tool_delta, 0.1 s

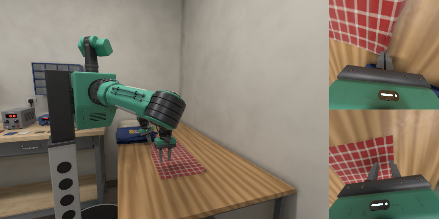R 6 401 801, -1 100 0, -96 -1 -28, 34. L -115 443 1191, 27 96 8, -92 28 -27, 3. Base. Camera 477, 0 15 99, 100 -1 0

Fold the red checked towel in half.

R519509507500500500507 L500500500500500500501 B500500500
